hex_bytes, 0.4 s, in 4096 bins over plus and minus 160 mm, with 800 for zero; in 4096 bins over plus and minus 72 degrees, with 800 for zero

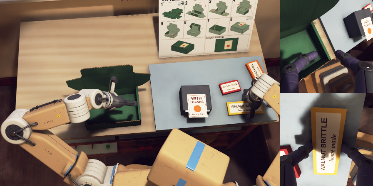R 460 1351 476, 0 100 0, 7 0 -100, 52, tips 0 -34 146, 0 35 146. L -33 1225 450, 52 82 26, 85 -44 -31, 35, tips 0 26 146, 0 -25 146. Base. Camera 1389, 1 93 37, 100 -1 0

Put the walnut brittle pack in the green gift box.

7E280D6B77FC800831B3F800800800800800800800800800800800800B9E800800800800800800800800800
